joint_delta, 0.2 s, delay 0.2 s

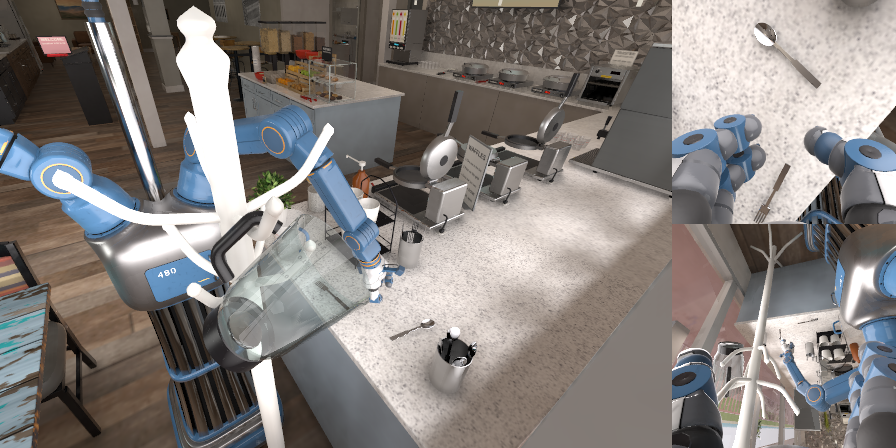R joints -90 -29 -64 81 -22 101 -145, 358 -292 1602, 13 48 -87, -96 27 1, 115, tips 0 -72 116, 15 70 117, -15 70 117. L joints 9 61 -33 83 -10 17 111, 517 469 1070, 15 30 -94, 59 -79 -17, 33, tips 0 28 115, 15 -27 117, -15 -27 117. Torso joints 475. Camera 991 -26 1749, -68 47 -56, 56 83 2

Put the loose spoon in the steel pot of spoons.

R494496497497498503494500 L469755330231590557734493t500498501i500502501m500502501
